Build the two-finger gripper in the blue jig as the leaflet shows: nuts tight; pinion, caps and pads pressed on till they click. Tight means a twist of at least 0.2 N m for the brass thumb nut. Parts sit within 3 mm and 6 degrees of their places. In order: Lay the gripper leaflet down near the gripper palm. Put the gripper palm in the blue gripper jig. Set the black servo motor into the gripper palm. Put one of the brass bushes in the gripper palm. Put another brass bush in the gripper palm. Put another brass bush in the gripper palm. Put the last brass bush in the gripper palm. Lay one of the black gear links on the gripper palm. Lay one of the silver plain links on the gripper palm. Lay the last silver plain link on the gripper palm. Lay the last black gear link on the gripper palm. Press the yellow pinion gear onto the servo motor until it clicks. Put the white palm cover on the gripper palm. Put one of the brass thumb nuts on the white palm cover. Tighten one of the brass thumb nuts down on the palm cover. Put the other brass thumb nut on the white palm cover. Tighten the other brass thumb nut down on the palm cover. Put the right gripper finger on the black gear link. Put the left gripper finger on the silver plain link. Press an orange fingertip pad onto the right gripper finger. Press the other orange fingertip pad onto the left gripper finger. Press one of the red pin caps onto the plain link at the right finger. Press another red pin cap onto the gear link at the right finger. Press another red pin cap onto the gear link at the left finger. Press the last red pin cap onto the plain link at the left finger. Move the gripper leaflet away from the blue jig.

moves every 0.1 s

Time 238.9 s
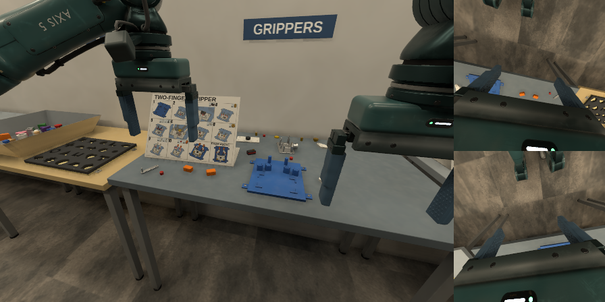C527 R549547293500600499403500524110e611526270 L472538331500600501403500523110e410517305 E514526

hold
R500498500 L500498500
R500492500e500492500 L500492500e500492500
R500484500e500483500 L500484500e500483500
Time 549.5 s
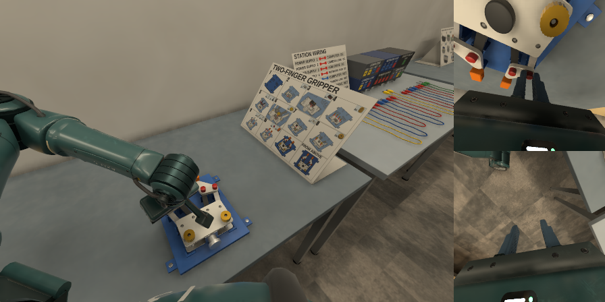C541 R608578287499600499491501600044e636540221 L464610316469590532429500430014e409545315 E515540

L500504500
L500505500
hold
hold
L500502500499500500500
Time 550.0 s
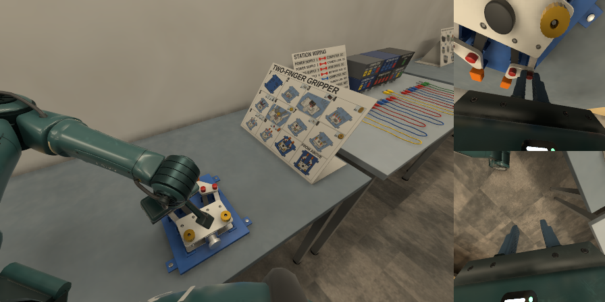C541 R608578287499600499491501600044e636540221 L464611316468589532429500430014e410545315 E515540

L500500500500500500514
L500500500500500500505
L500499500
L500493500
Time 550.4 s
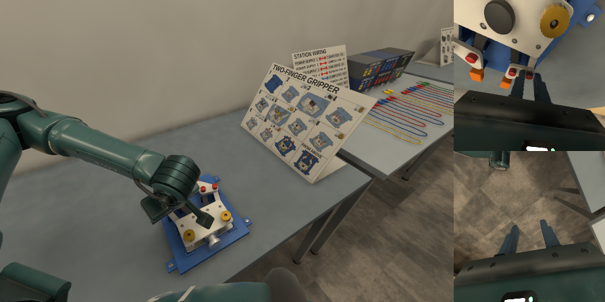C541 R608578287499600499491501600044e636540221 L464610316468589532429500430019e410545315 E515540

L500486500
L500477500e499477499
L500471500e500471498
L500475500e500476497
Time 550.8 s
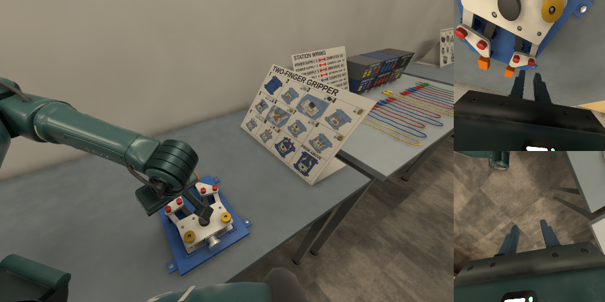C541 R608580287499600499491501600044e636540221 L464601316468589533429500430019e410538314 E515540

L500484500e499484497
L500492500
L500497500
hold
hold
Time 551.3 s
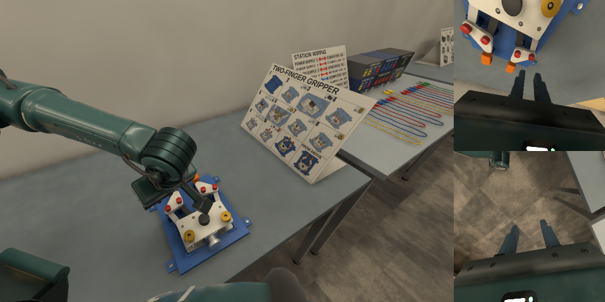C541 R608579287499600499491501600044e636540221 L464598316468589532429500430019e409533314 E515540

B500500501
B499501506
B497504516
B495508528
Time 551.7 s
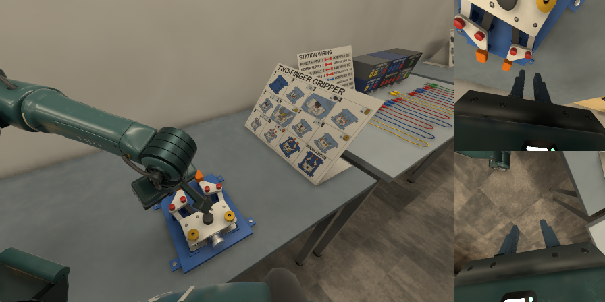C541 R608579287499600499491501600044e636540219 L464598316468589532429500430019e411533315 E515540

B494511539
B492513549
B490515558
B488517566
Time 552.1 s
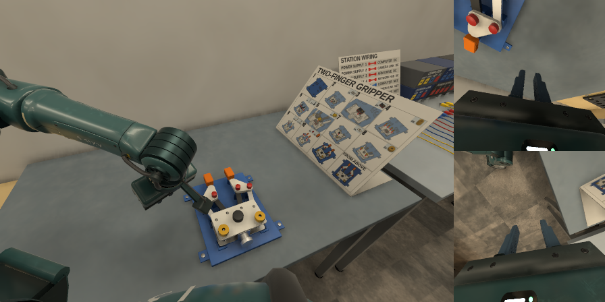C541 R608579287499600499491501600044e637540218 L464598316468589532429500430019e413533316 E515540

B487518572
B486519576
B486520578
B486520579
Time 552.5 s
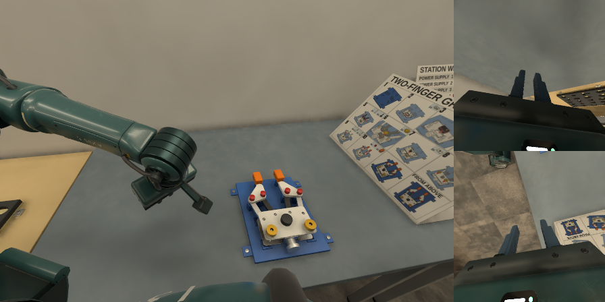C541 R608579287499600499491501600044e637540217 L464598316468589532429500430019e413533317 E515540

B486520579
B487519576
B487518571
B488517566
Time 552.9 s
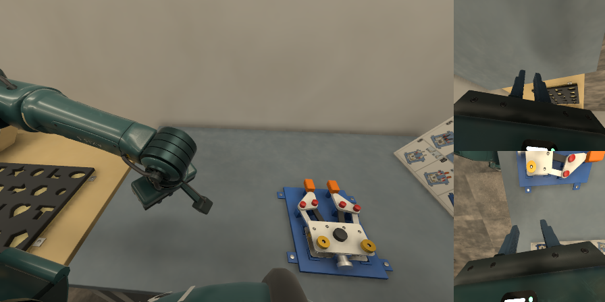C541 R608579287499600499491501600044e637540218 L464598316468589532429500430019e413533316 E515540

B490515558
B492513549
B494510538
B495507527
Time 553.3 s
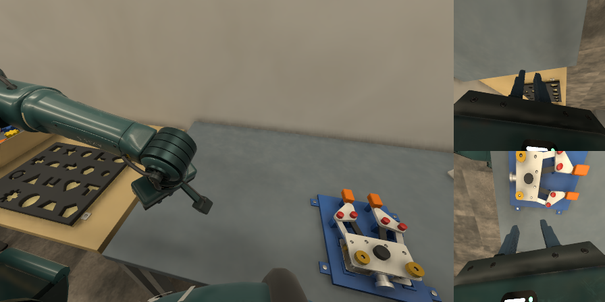C541 R608579287500600499491501600044e637540220 L464598316469589532429500430019e411533314 E515540

B497504516
hold
hold
hold
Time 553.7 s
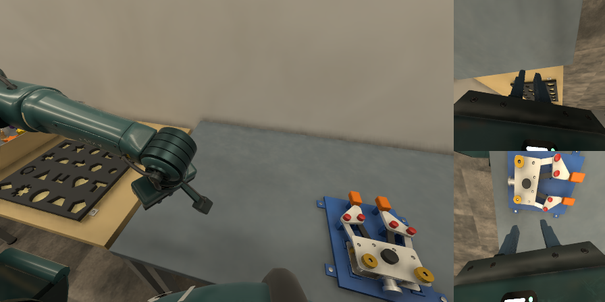C541 R608579287499600499491501600044e636540221 L464598316468589532429500430019e409533313 E515540

hold
hold
E496499
E477495
E446489
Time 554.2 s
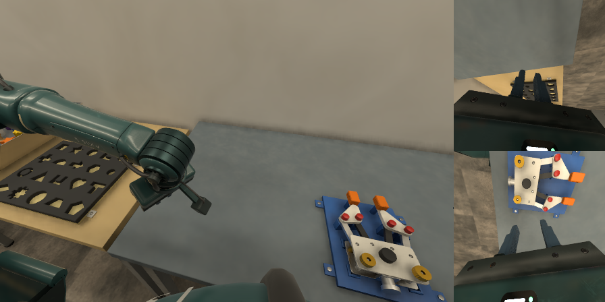C541 R606579290499600499488501599044e636540224 L462598315468589532431500428019e407533311 E513540

E412482
E383476
E365472
E360471
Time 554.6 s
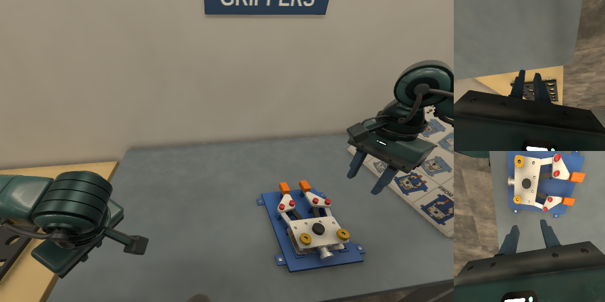C535 R570581328500600499447501585044e625542281 L429600290457589515468500405019e381535263 E488535

E369473
E392478
E426485
hold
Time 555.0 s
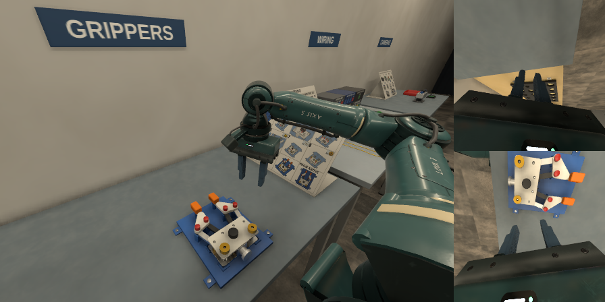C530 R514583348501600499413501550044e585545333 L408602247455589493517500401019e379538201 E460529

hold
hold
hold
hold
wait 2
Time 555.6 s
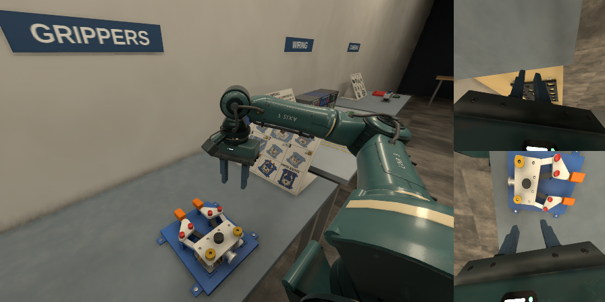C529 R507584348501600499410501544044e579545338 L407602242456589490522500403019e380538194 E456528

R508500504501505502490 L492494496501500496500
R517500509502512505500 L482488491502500491500
R529500514502520509500 L471480485504500485500
R539501520503526512500 L462473481504500481500
